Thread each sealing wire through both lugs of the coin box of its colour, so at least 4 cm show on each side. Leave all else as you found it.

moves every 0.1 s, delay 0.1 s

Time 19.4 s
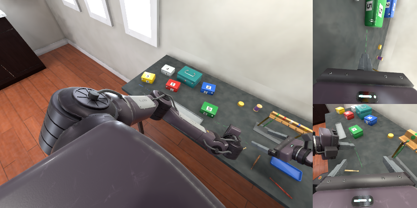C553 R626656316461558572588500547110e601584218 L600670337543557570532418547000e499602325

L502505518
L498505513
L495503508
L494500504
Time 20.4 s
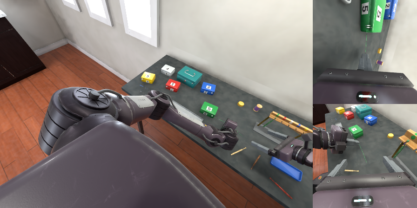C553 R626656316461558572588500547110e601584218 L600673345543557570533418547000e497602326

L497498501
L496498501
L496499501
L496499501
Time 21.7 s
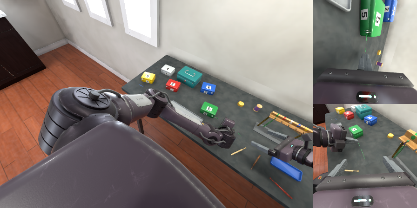C553 R626656316461558572588500547110e601584218 L598672346543557570533418547000e495602327

L489499506
L486499507
L484499509499500499500
L484499509499500498500
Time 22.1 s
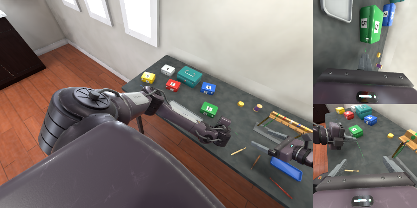C553 R626656316461557572588500547110e601584218 L592672350544557570533418547000e490601331

L485499508499500498500
L487499506499500498500
L491498505
L494499503500501499507
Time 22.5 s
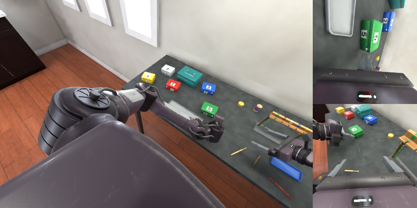C553 R626656316461558572588500547110e601584217 L587672353545557569531418548000e484600334

hold
L498499500500500500500
L499499499
hold
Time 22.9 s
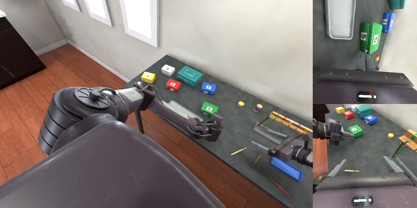C553 R626656316461558572588500547110e601584218 L587672353546557568531418548004e484600334

hold
hold
R495499498 L496495495
R493500498 L493490491499499499506
R492501497 L489486489495496497500
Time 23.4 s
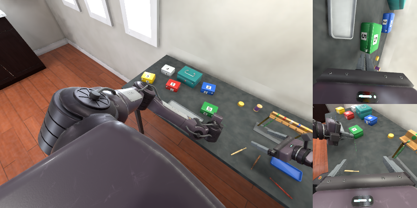C553 R625656316461558572588500547110e601585217 L586671352546557568530418548004e483600335

R491500497e501501495 L485486489490492493500
R489501497e502501493 L483490492484486489500
R486503497501499500500e501503493 L483494496480481486500
R483504497 L484497499478478485500
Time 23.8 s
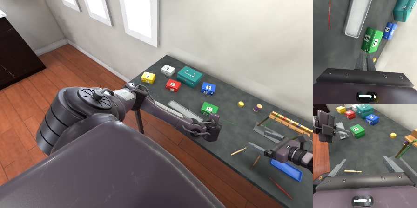C553 R621658315461557572588500548110e602587211 L579666348542565563506429570010e472604333

R482504497 L484498500478477486500
R480505496 L483498500479476487500
R479505496500499500500 L483499500480476487500
R478505496 L484499500480475488500
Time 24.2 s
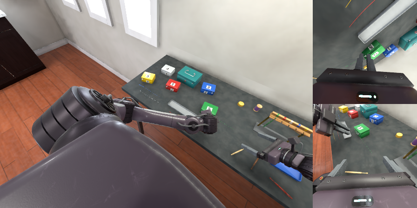C553 R614660314460557572588500548110e602590206 L573666348536576555471454584010e464611325

R478506496 L484499501480474489500
R478506496 L483499502481473490500
R478506496500499500500 L483499501482472491500
R478506496 L483500501483471492500
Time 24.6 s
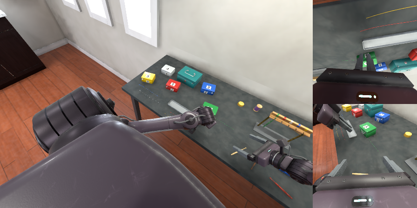C553 R604663313460557571587500549110e600595200 L565666349528586542429489570010e461623304

R478506497 L484500501484470493500
R479506497500499500500 L484499501484470494500
R479506496 L484499500484470495500
R480506496 L483499500485470497500
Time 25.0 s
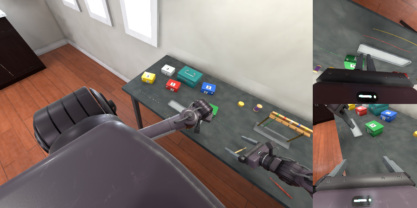C553 R596666312459557571586500550110e598597197 L559666349521592532407509537010e465625295

R481505497 L483499501486469498500
R483504497500499500500 L484500501487468498500
R484504497 L484500501487468499500
R486503498 L483501500488468500500
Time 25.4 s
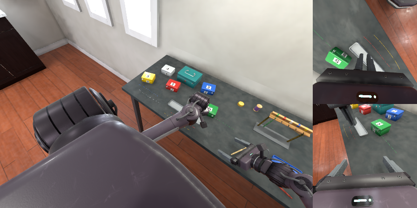C553 R589668311458557570586500551110e597599195 L552666350513597519402515487010e470626291

R487503498 L483502500488468501500
R489502498 L484503500489470503500
R491503498 L487504500491472504500
R493502498 L490505501493476503500
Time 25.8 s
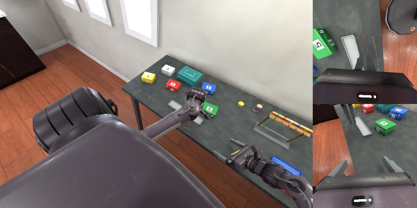C553 R584670310458557570586500551110e595601193 L545667350504600506419507442010e473625294

R494500499501499500500 L493507500495481503500
R495500499 L497507499497489502500
R496500499 L498507499
L499504499
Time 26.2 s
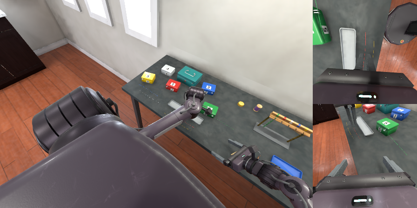C553 R581670310458557570586500552110e595602192 L543671350500600499435499424010e475625296

L499502499
R499500499
hold
hold
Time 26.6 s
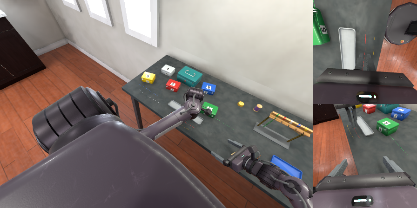C553 R581671310458557570586500552110e595602192 L543672350500600500435500424010e476625295

hold
R500499500
R500498501
Re498503503
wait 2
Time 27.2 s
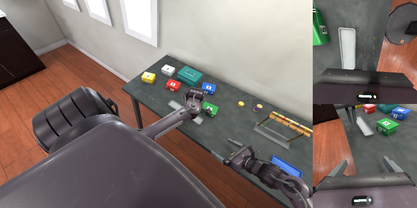C553 R581670310458557570586500552110e594602193 L543672350500600500435500424010e476625295

hold
L499504500501499500500
L499509500
L499514499500498500500
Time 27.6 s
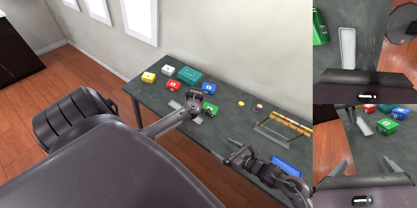C553 R581670310458557570586500552110e594602193 L543672350500600500435500424010e476625295

L499516499
L499513499500499500500
L499508499
L499503500
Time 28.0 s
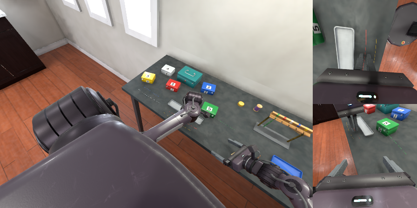C553 R581670310458557570586500552110e594602193 L543679350500600500437500422010e478625292

hold
hold
L499500500500500500497
hold
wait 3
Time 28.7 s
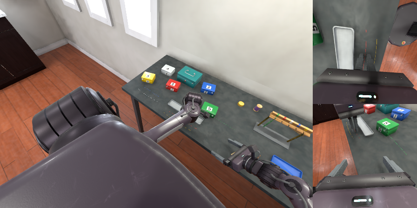C553 R581670310458557570586500552110e594602193 L543679350500600500437500423004e478625292

L499500499501500500497
hold
hold
hold
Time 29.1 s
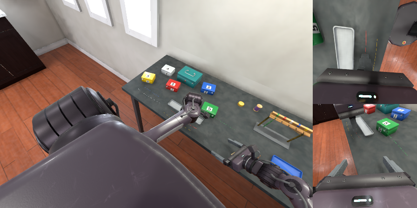C553 R581670310458557570586500552110e594602193 L543679350500600501437501423000e478625292

L499495499
L499490499500500499500
L499488499501500498500
L499490499503500497500
L500490499504500496500
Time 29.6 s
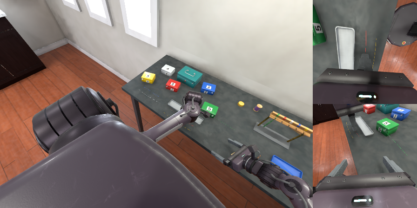C553 R581670310458557570586500552110e594602193 L543676350502600502437503423000e475625292

L500491498504500496500
L501492498505501496500
L501492497505501496500
L502493496504500495500
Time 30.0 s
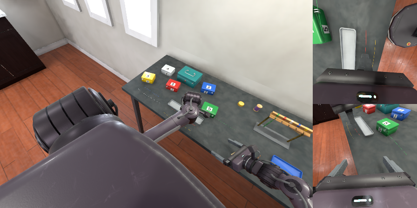C553 R581670310458557570586500552110e594602193 L544672349508599509437512424000e472626289

L502494496504500495500
L502494496505501496500
L502494496505501496500
L502495495505500496500
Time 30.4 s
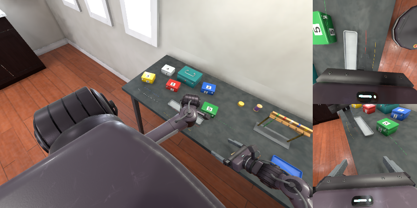C553 R581670310458557570586500552110e594602193 L545670348515598515437521425000e470627284

L503496495505500496500
L503496495504501496500
L502496495504501496500
L503496495505500496500
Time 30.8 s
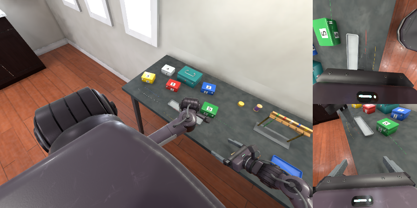C553 R582670310458557570586500552110e594602193 L546668346521595522438530427000e468627279

L503496494505500496500
L503496494504501495500
L503497494504501496500
L503498494505500496500e495498489
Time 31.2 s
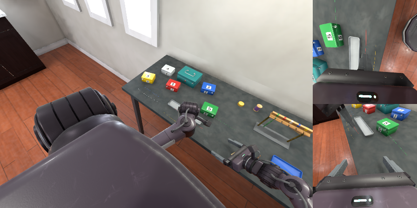C553 R582670310458557570586500552110e594602193 L548667344527592528440539430000e466627273

L502498494505500496500
L503497494504501496500
L503498494504501496500
L503498494504500496500
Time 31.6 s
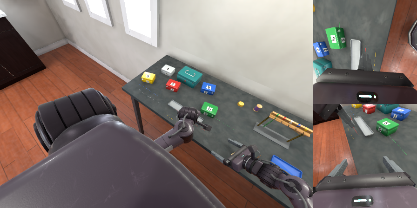C553 R582670310458557570586500552110e594602193 L550666341532588534442547433000e464626268

L503498494504500496500
L503498494505501496500
L503498495505501496500
L503498494504500496500
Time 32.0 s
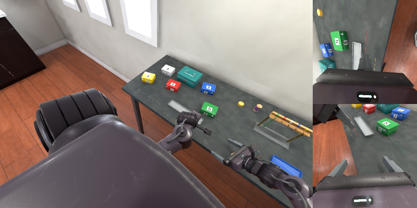C553 R582670310458557570586500552110e594602193 L551665339537584539444554437000e462625263

L504497494504500495500
L503498494505500495500e493498494
L503498495505501496500e490499500
L503498495505501496500e489499503
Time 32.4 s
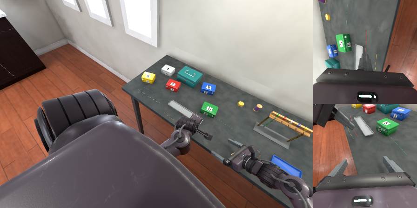C553 R582670310458557570586500552110e594602193 L553665337543578545448562441000e458624259

L503497494505500496500e490499502
L503498493505500496500e492499500
L503498494505501496500
L503498494504501496500
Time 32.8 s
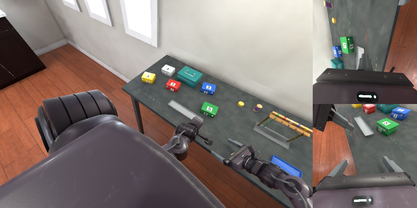C553 R582670310458557570586500552110e594602193 L555664334548572550451569447000e454623259

L503498493504500495500
L504498494505500495500
L503498494505501496500
L503497493505501496500
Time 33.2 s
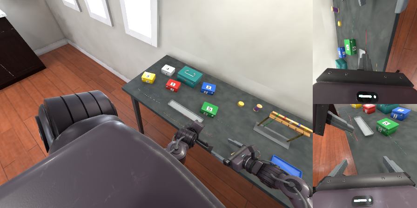C553 R582670310458557570586500552110e594602193 L557663332552566554455575451000e452622257

L504497493504500496500
L504498493504500497500
L504498493504500497500
L504498494
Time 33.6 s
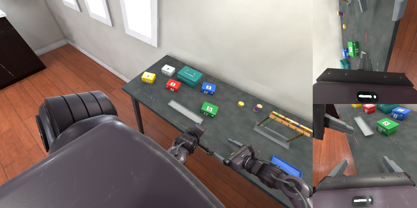C553 R582670310458557570586500552110e594602193 L559662329556560558459580457000e450621256

L504498494
L502498496
hold
hold
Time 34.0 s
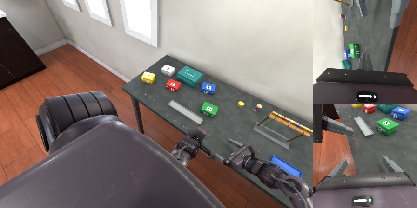C553 R582670310458557570586500552110e594602193 L561662327557558559461582458000e451621255

hold
L495500505
L492500511
L488500516501499501500
L485500521501498501500
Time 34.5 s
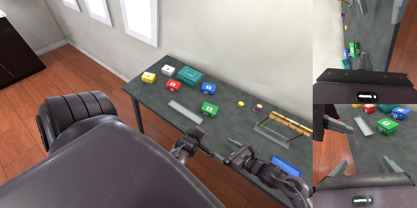C553 R582670311458557570586500552110e594602193 L559662330556558559460582458000e449621256

L483501524500498501500
L482501525500497501500
L482501525501497501500e494502512
L482501525
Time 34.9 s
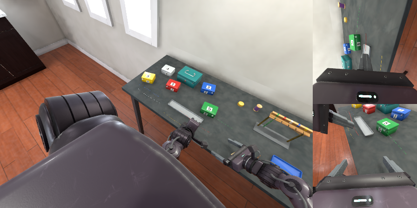C553 R582670310458557570586500552110e594602193 L553663339553558561460581457000e448622259

L482501524501498501500
L482501524
L483501524501498501500
L482501525501497501500
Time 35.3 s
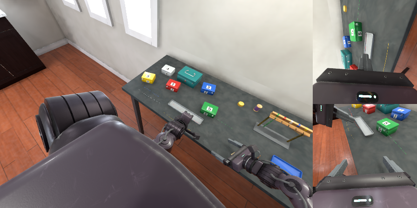C553 R582670310458557570586500552110e594602193 L544663352551558564461581457000e444622264

L482501525
L482500525500498501500
L482500524501497501500e497501513
L483501524501497501500
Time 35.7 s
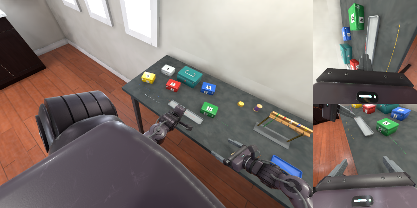C553 R582670310458557570586500552110e594602193 L537664363547558566461581456000e443622268

L483501525501498501500
L482501525501498501500
L482501524501498501500
L482500524500498501500
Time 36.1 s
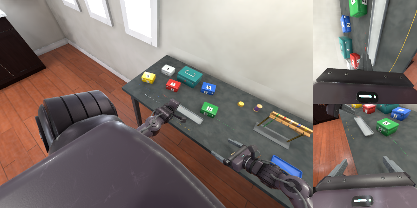C553 R582670310458557570586500552110e594602193 L531665372544558568461581456000e442622272

L483500524500498501500
L483501524501498501500e499501515
L483501524501498501500e499500515
L483501524501498501500e501500514
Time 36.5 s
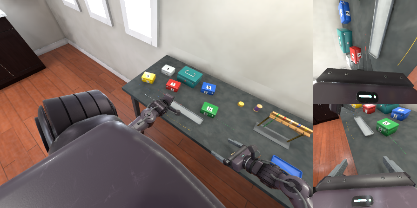C553 R582670310458557570586500552110e594602193 L522665385541558570461581456000e441623278

L482500524501497501500e502500514
L482500523501497501500e501500514
L483500524501498501500
L483501524500498501500
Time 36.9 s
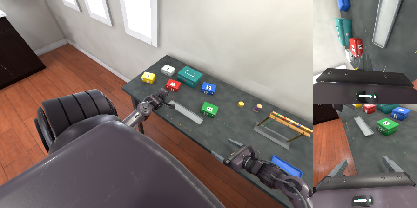C553 R582670310458557570586500552110e594602193 L516666394538558572462581455000e441623282

L484500523500498501500
L484500522501498501500
L483500523501498501500
L483500523501498501500
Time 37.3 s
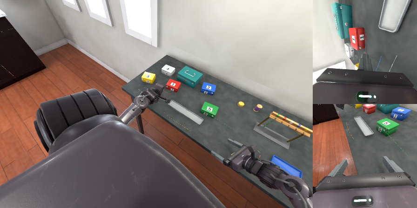C553 R582670310458557570586500552110e594603193 L508667406534558574462580455000e443622290

L484500522501498501500
L484500522501498501500e501497518
L485501521501498501500e501497518
L486501520501498501500e503497517
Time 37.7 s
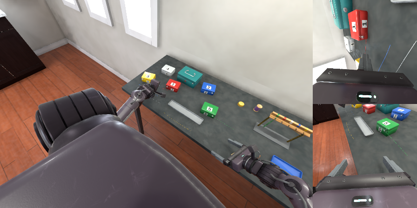C553 R582670310458557570586500552110e594603193 L501667417531558576462580454000e443621296

L488501519500498501500
L490501518500498501500
L496503513
L502503507501499501500
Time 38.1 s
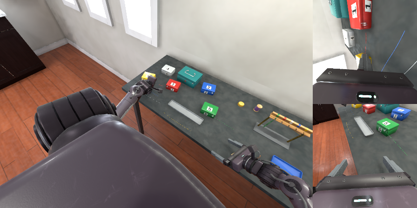C553 R582670310458557570586500552110e595602193 L497669425528558576462580454000e445620301

L505502501
L505501497
L504499497
hold
